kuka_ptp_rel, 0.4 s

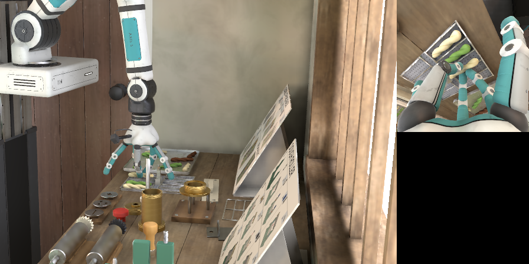R joints 3 41 131 0 8 -101, 415 -19 856, -1 0 -100, -14 99 0, 11, tips 0 -12 147, 98 -31 140, 8 11 147, -8 11 146, -98 -32 140. Torso joints 794. Base. Camera 1112 -1691 1423, -29 93 -24, 95 30 2

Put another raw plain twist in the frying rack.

PTP_REL {A1 -0.11, A2 2.09, A3 -0.90, A4 -0.06, A5 -1.18, A6 0.16}
GRIP(0.4)
SET_thumb({thumb_x 0.0, thumb_y -3.8, thumb_z 1.9})
SET_middle({middle_x 1.4, middle_y 3.5, middle_z 1.1})
SET_ring({ring_x -0.3, ring_y 2.2, ring_z 0.3})
